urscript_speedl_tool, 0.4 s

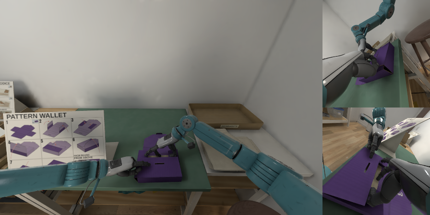R 17 498 321, 0 99 -16, -100 2 9, 73, tips 16 17 107, 28 138 102, 4 72 125. L -114 506 254, 39 90 19, -80 43 -42, 0, tips 32 -78 94, 28 -112 120, 5 -41 64. Base. Camera 1384, 0 54 84, 100 0 0

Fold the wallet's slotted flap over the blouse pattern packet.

speedl(in_tool([0.015, -0.001, -0.079, 0.00, 0.00, 0.00]), a=5) # right
rq_move(57) # right
set_thumb([0.000, 0.000, 0.000]) # right
set_index([0.000, 0.000, 0.000]) # right
set_middle([-0.002, 0.000, -0.002]) # right
speedl(in_tool([0.000, 0.005, 0.009, -0.01, 0.01, 0.01]), a=5) # left
rq_move(255) # left
set_thumb([0.000, 0.000, 0.000]) # left
set_index([0.001, 0.004, 0.003]) # left
set_middle([0.000, 0.000, 0.000]) # left
set_base([0.000, 0.000, 0.000])
